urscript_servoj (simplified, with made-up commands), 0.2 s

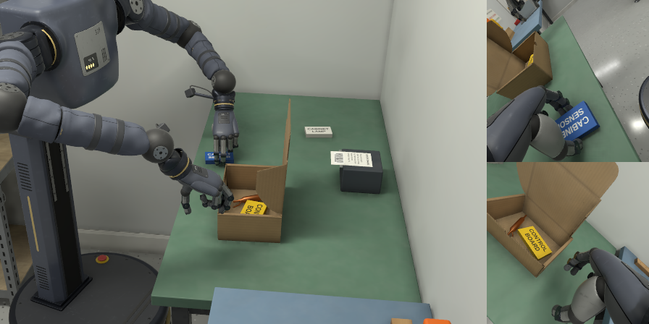R joints 100 57 -120 102 89 -30 12, 553 -224 934, -6 9 -99, 83 56 0, 62, tips 15 8 124, 23 85 126, 6 85 125, -10 40 66, -22 39 60. L joints 17 60 -45 117 68 -49 -24, 394 198 816, 0 0 -100, -45 89 0, 48, tips 15 -15 124, 23 -79 126, 6 -77 126, -10 -40 66, -21 -40 60. Torso joints 722. Base. Camera 1111 -1336 1785, -33 80 -50, 92 39 2
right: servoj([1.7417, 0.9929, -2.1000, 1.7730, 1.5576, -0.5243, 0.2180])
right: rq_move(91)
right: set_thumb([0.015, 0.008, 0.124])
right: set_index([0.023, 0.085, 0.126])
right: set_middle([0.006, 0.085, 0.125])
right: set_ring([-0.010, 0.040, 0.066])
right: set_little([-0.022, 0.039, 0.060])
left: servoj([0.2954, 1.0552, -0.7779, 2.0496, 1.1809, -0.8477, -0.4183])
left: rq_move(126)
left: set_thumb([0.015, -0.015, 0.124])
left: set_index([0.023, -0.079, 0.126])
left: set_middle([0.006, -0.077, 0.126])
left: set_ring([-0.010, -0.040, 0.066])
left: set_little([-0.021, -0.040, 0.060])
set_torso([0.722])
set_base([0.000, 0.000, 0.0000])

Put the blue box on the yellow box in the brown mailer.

right: set_thumb([0.015, 0.009, 0.124])
right: set_little([-0.021, 0.039, 0.060])
left: rq_move(130)
left: set_thumb([0.015, -0.013, 0.124])
left: set_index([0.023, -0.074, 0.126])
set_base([0.000, 0.000, 0.0001])
